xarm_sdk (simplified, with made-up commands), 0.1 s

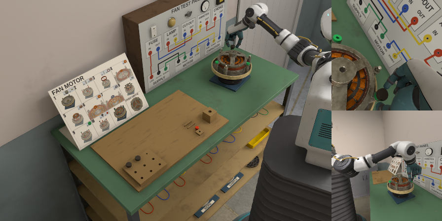R 496 -615 157, 0 0 -100, 98 17 0, 16, tips 15 25 125, 15 68 125, 6 44 74, -10 40 66, -21 39 60. Base. Camera 94 905 1098, 36 -65 -67, -89 -45 -4
arm.set_servo_cartesian([496.3, -615.3, 156.8, -180.0, 0.3, 100.0])
arm.set_gripper_position(138)
arm.move_thumb(14.7, 25.3, 124.5)
arm.move_index(15.3, 68.3, 125.1)
arm.move_middle(6.3, 43.7, 74.2)
arm.move_ring(-9.8, 40.3, 66.2)
arm.move_little(-21.4, 38.8, 59.6)
base.move(0.0, 0.0, 0.0)

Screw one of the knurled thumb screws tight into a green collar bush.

arm.set_servo_cartesian([495.8, -614.5, 156.5, -180.0, 0.2, 100.0])
arm.set_gripper_position(92)
arm.move_thumb(14.8, 31.4, 124.5)
arm.move_index(15.3, 64.3, 125.1)
arm.move_middle(6.1, 44.0, 73.6)
arm.move_ring(-9.8, 40.3, 65.8)
arm.move_little(-21.2, 38.9, 59.7)
base.move(-0.1, 0.0, 0.0)
